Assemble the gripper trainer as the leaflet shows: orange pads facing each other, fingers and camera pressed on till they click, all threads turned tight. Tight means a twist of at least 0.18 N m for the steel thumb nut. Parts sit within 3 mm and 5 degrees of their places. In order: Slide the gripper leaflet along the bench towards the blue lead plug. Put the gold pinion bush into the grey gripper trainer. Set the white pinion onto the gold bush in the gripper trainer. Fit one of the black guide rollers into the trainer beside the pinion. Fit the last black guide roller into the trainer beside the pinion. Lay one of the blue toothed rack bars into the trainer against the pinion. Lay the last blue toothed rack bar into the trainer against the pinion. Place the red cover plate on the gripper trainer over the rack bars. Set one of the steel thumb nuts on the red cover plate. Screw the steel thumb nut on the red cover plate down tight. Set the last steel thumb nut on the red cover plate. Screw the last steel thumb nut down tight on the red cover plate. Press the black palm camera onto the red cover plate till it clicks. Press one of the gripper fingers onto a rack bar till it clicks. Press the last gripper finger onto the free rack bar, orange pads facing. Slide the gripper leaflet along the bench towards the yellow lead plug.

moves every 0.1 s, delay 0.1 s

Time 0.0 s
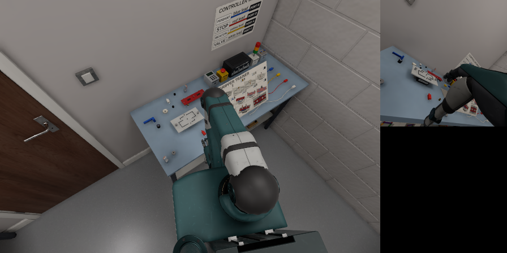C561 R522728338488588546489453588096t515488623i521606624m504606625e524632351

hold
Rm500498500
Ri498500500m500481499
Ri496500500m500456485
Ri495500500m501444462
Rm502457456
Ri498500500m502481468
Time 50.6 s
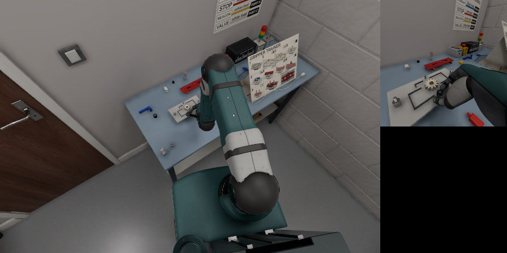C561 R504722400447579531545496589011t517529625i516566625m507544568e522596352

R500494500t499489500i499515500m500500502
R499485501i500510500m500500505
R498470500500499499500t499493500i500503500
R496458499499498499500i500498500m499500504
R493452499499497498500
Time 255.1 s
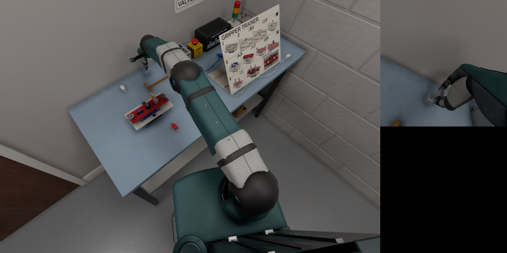C561 R441672443492600501461496592007t514529624i517558626m506544564e499595343

R501503500498506504500
hold
hold
R500497499t504514497i501487496
R500488498t505517495i502484494
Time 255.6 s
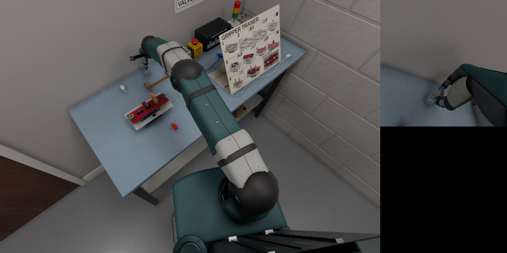C561 R441672443487599499468496595008t515529624i517559626m506545562e500594343

R500473490501498500500
R501462479501497499500t502517495
R502463467500496499500t500516495
R502470460500496498500
R503476455500495498500
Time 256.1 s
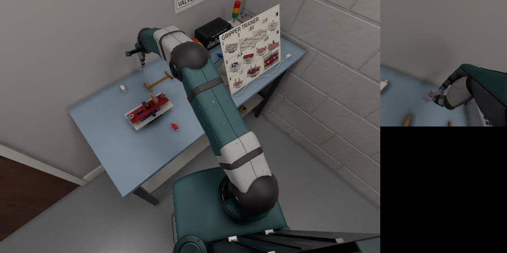C561 R442657432488599500464495593007t518530624i516559626m506545562e501576337

R503480452500495498500
R503485451500494498500
R502488450500494498500
R502491449500494498500
R502493448500494498500
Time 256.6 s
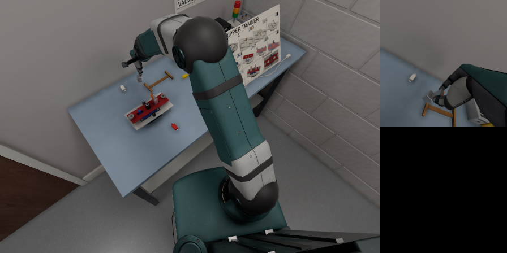C561 R443648406490600501454495589007t518530624i516559626m506545562e506553320

R502496448500493498500
R502498448500493498500
R502499448500493498500
R502501448500492498500t499516495i502483494
R501503454500493499500
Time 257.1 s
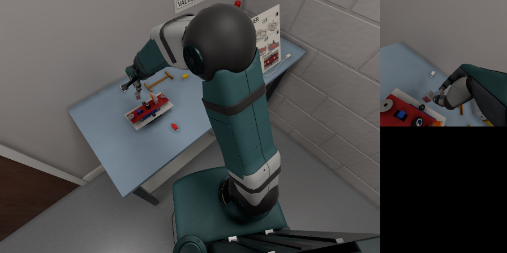C561 R445646378493600501443495582007t518530624i516559626m506545562e511540305

R500504463499494499500
R500503479
hold
R499500498
hold
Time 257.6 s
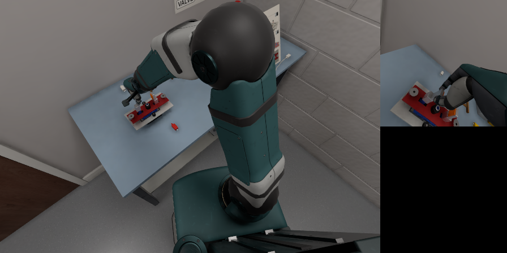C561 R445647366494600500437496578007t516530624i516559626m506545562e513536297

hold
hold
R500503501503497500500
R501505501505496500500
R501505501503497500500
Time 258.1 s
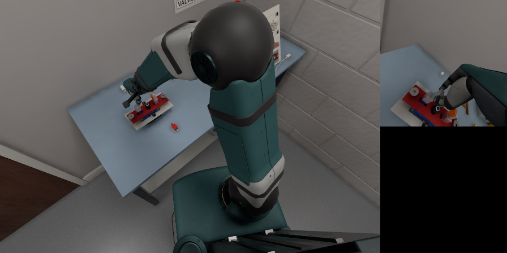C561 R445648366494600503435494576007t516530624i516559626m506545562e513536297

R501504501
R500504500
R500505500500500500500
hold
R500501500
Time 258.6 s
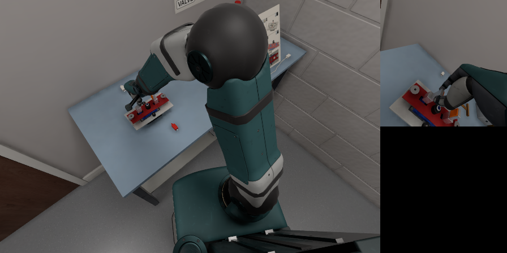C561 R446651366495600505434493575007t516530624i516559626m506545562e512537299

hold
hold
R500501500
R500502500t501525491i505474488m500500501
R500504499t503535484i507464480
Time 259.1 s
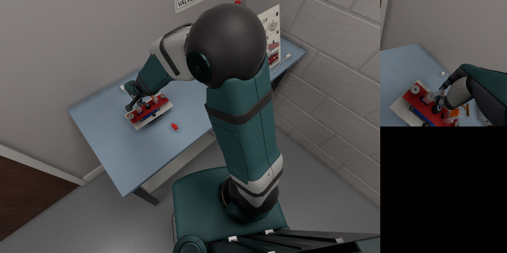C561 R445651366495600505434493575007t516530624i516559626m506545562e512537299

R500505499t504536484i508464480
R500507500t504536483i507463479
R500509500
R500508500
R501510500
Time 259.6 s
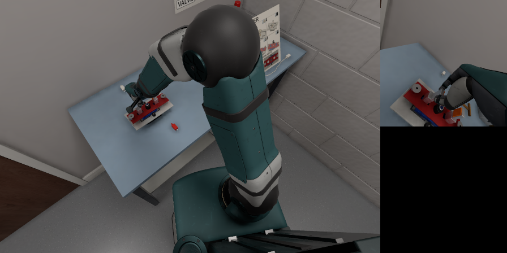C561 R445654366494600505434492575006t515531624i516559626m506545563e510538300

hold
hold
R500504499
R500499499
R500496500
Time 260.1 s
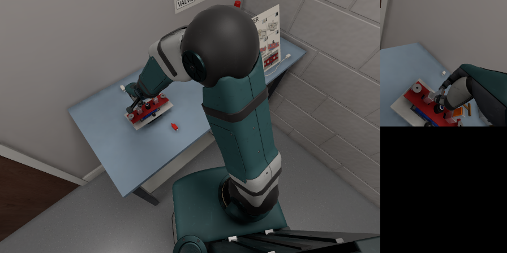C561 R445654366494600505434493575006t516531624i516559626m506545563e510538301

R501494500
R500495500
hold
R500496500
hold
Rt503528489i505471486
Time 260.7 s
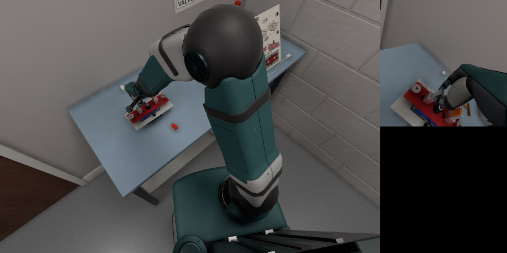C561 R446653366495600505434493575006t515530624i516558626m506545563e511538299

R500497500t501510498i501490497
Rt500499500i500501500
Rt500497500i500503500
Rt500496499i500505500
Rt500496499i499508499m500498503
Rt500497500i499506499m500499503
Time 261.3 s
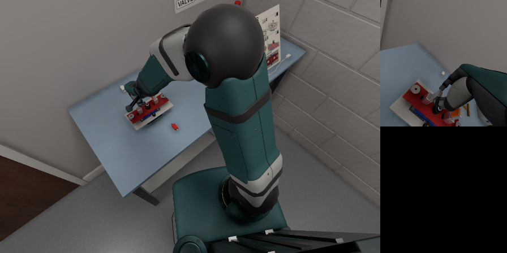C561 R445652366494600505434493575013t515526624i516562626m506545563e511538299

Rt500501500m500499507
Ri499500500m500500505
R500501499t500503500i500499500
R500502500m500500502
Rm500500502
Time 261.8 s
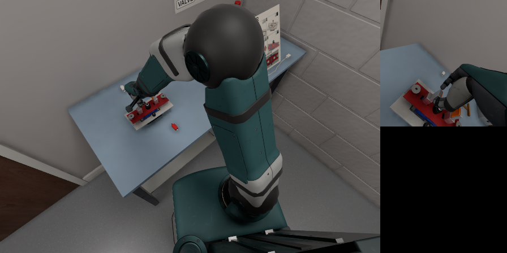C561 R445652366494600505434493575014t515526624i515567625m506543570e511538299

Rm500500502
Rm500500502
Rm500500502
R501499500t500497500i500503500m500500502
R501493499
R502485501
R509472507501499498500
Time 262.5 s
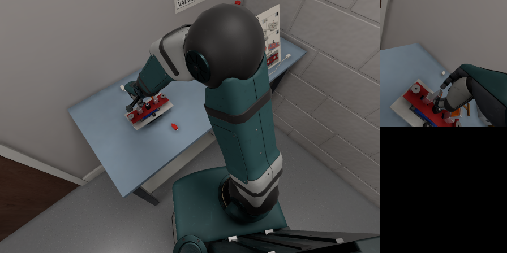C561 R446651366495600505434493575016t515525624i515569625m507543574e512537299

R518463515502498495500
R526462521502499494500
R532467526502501494500
R536472530502502494500
R538477531502502494500
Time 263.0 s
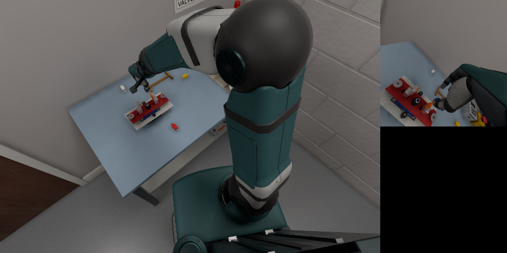C561 R456634374503600508433496574018t515524624i515570625m507543574e521533293

R540480533502502494500
R541483534502502494500
R542485534502502494500
R543487534502502494500
R543488534502502494500
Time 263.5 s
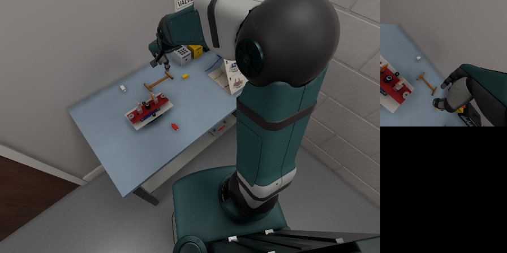C561 R478623391514598511436501577018t515524624i515570625m507543574e526532294

R543490534502502494500
R544491534502502494500
R544492534502502494500
R544493534502501494500
R544493535502501494500
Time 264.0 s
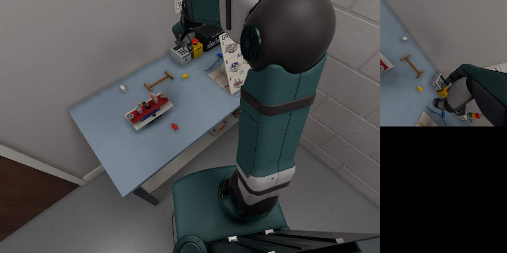C561 R501617409526596513439505579018t515524624i515570625m507543574e529534301

R544495535502501494500
R544496534502500494500
R543496533502500494500
R543496533502499494500
R543498534503499493500
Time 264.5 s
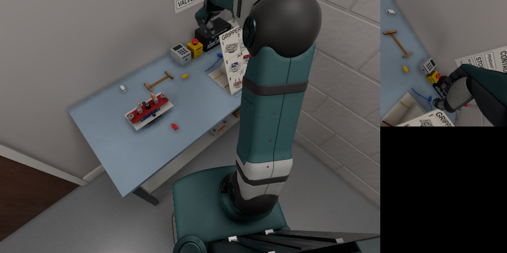C561 R524614428536592515441510580018t515524624i515570625m507543574e534540313

R543499534503498493500
R543499533503498493500
R543500533503498493500
R543501533504497492500
R542502532504497492500
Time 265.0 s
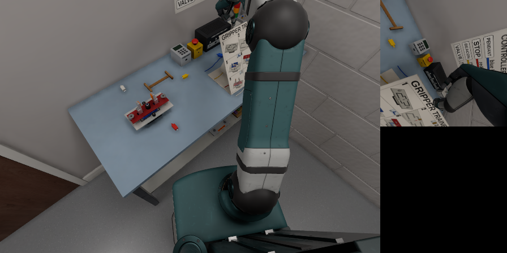C561 R548613446547586520440514579018t515524624i515570625m507543574e540550327

R537502529504497493500
R530503523504497494500
R517502513503498496500
hold
hold
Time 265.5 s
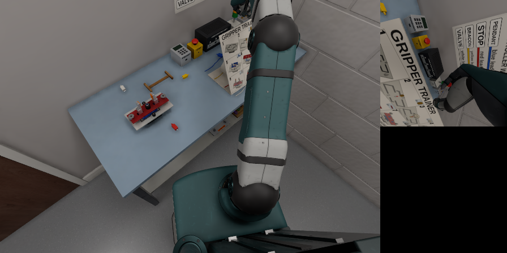C561 R565614459556578527438517577018t515524624i515570625m507543574e546562337

R500500499500500500500
R501502499t500505500i500496500
R503509497
R504516495500501500500i500496500
R505518494t500504500i500496500
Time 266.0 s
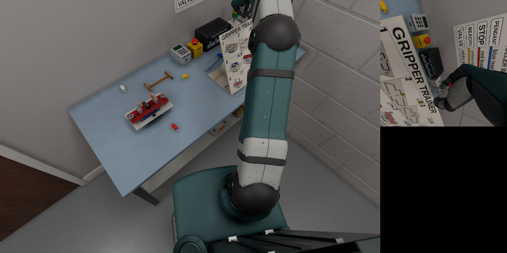C561 R566616459556578527439517577013t515527624i515567625m507543574e546561337

R505517494i500496500
R503512496t500503500i500496500
R502507497t500503500i500495500
R501503499t499503500i500495500
Rt499503500i500495500
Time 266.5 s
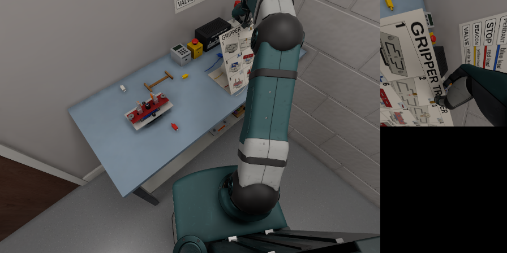C561 R568624456557578527439518578006t516532624i516562625m507543574e547560336

Rt500503500i501495500
Rt500504500i500495500
Rt500504500i500495500
Rt500504500i501495500
Rt500504500
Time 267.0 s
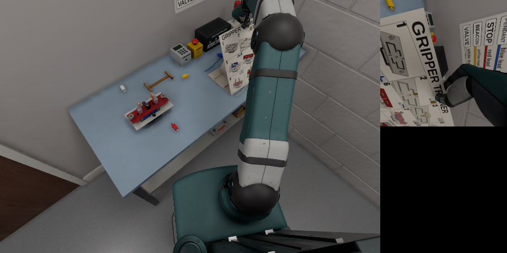C561 R568624456557578527439518578000t515537624i516555626m507543574e547560336

Rt501500500
Rt501513495i502484494m500500499
Rt503526488i505472486m500500497
R500500499t505535481i508465478
R499499498i507467479m500500497
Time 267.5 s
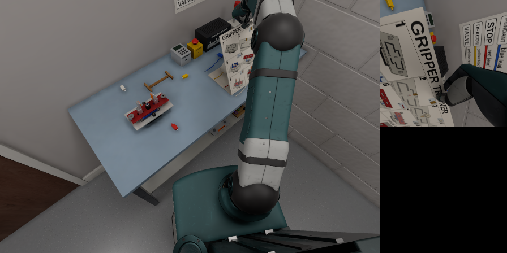C561 R568624456557578527439518578000t515538624i517551625m507543573e547560336

R497497498500500501500t505535481i507466479m500500497
R493497496t505534482m500500497
R491498494499500502500i507466479m500500497
R488499491498501502500
R486500489498500502500t506533482m500500497
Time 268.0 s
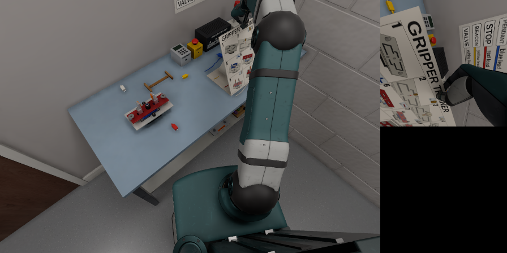C561 R566623454556579526440517578000t514540623i517551625m507543568e546558334

R483498487498500502500
R482498486498501503500
R481499485498501503500m500501498
R479500483497500503500
R477499482497500503500
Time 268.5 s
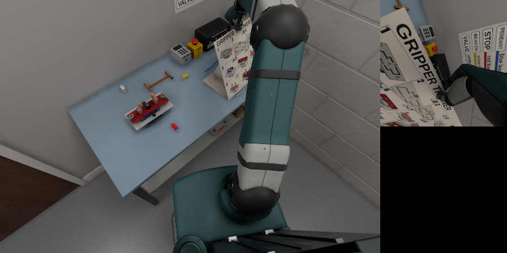C561 R557623447552582523439517578000t514540623i517551625m507544565e543552329

R477498482497500503500
R477499482497500503500
R477499482498500503500
R477499483498500503500
R478499483497500503500
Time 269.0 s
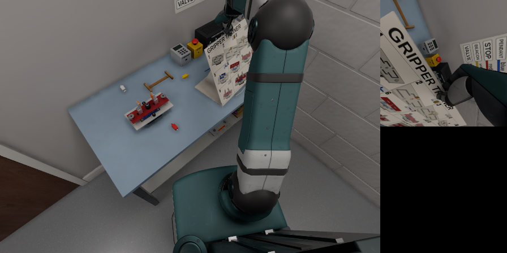C561 R545623437548586519438517577000t514540623i517551625m507544564e539546322

R480500484497500503500
R481499485498500502500t508533482m500501499
R483499487498500502500
R484499488498500502500
R486500490
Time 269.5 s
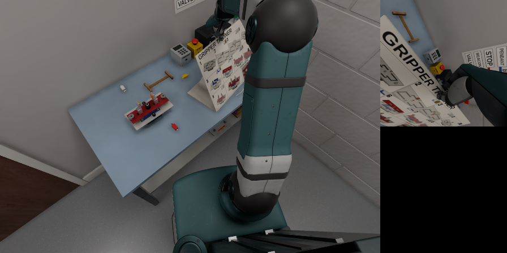C561 R534623429544588516437517576000t513540623i517551625m507545563e536542317

R489499493499500501500
R493500495499500501500
R495502497
R497502498
Rt509533482
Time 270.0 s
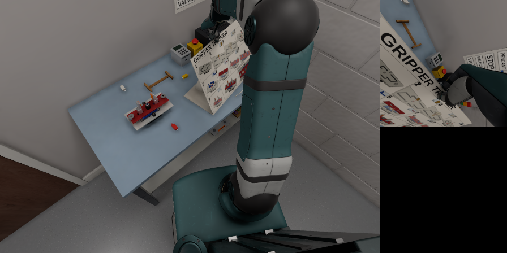C561 R529623426542589515436517575000t513541623i517551625m507545563e535541315

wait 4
R498500500
Rt510533482
hold
hold
Rt505518493i503482492
Rt499500500i500499500
Rt500498500i500502500
Rt500496500i499503500
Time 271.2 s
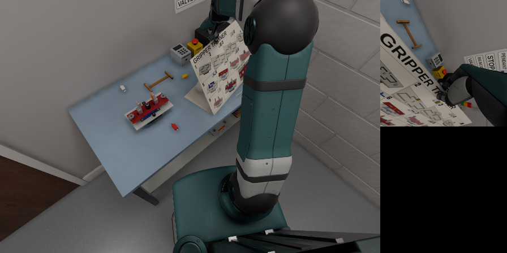C561 R529624425542589515436517575000t513539624i517553626m507545563e535541315

Rt501490500i499511499m500499503
Rt502483500i498523499m500499506
Rt502485500i498522499
Rt501493500i499510499m500498505
Ri500499500m500500505
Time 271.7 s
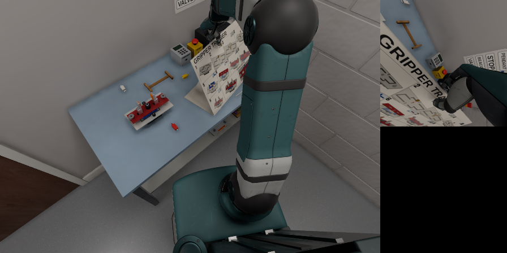C561 R529624425542589515436517575022t514522624i515573625m507544568e534541315

Rt500502501m500500505
Rm500500502
R500499500m500500502
R499494502
R496487505500499500500
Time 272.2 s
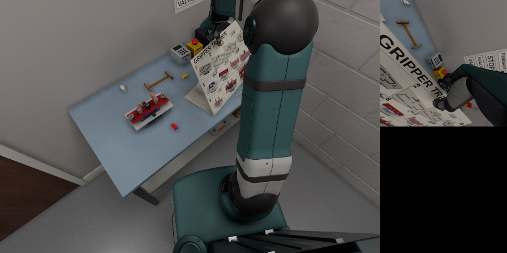C561 R529623426542589515436517575018t515524625i515570625m507543573e534541315

R494481506
R494477508500499500500
R495481506
R498491503
hold
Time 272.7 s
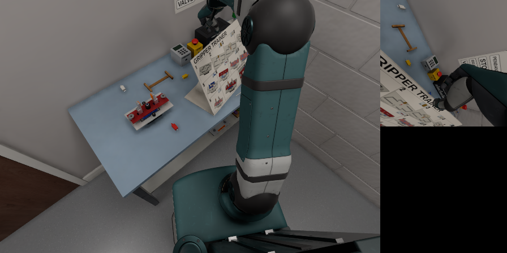C561 R526614429542589515435517574018t515524625i515570625m507544574e534541316

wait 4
R501499500
hold
hold
hold
R500487497t501488500i500511500
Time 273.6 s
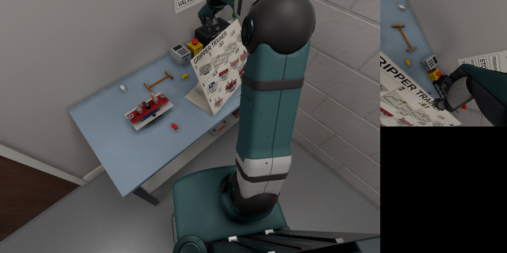C561 R526613429542589516435517574018t515524625i515570625m507544574e534541316

R501474492t501484500i500516500
R501469487i500514500
R501469483
R502477480
R502486478
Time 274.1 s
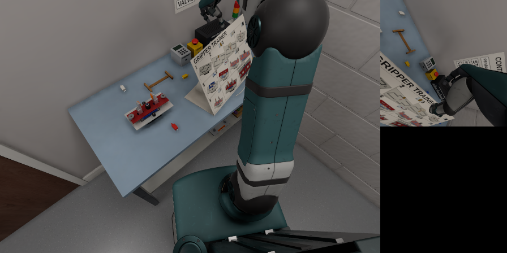C561 R527601424542589516435517574041t515509625i515585625m507544574e534537309

R502493486
hold
hold
hold
R500500499
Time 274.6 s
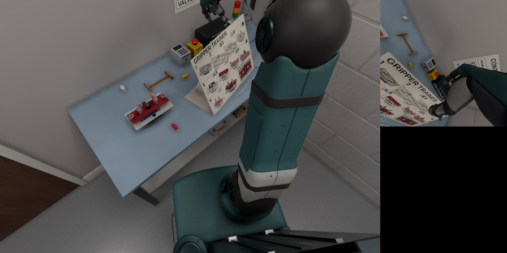C561 R527597418542589516435517574042t516508625i515585625m507544574e535534303

hold
hold
hold
hold
hold
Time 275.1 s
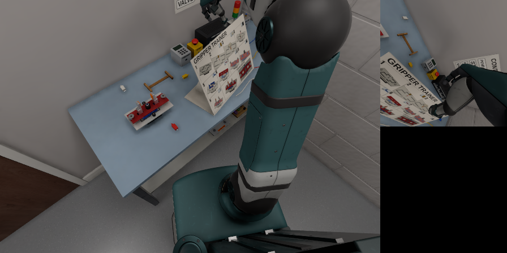C561 R527597418542589516435517574042t516508625i515585625m507544574e535534303

hold
hold
hold
hold
hold
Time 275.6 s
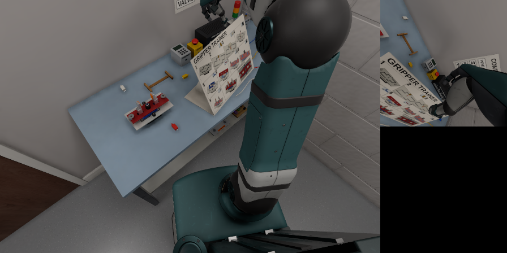C561 R527597418542589516435517574042t516508625i515585625m507544574e535534303

done
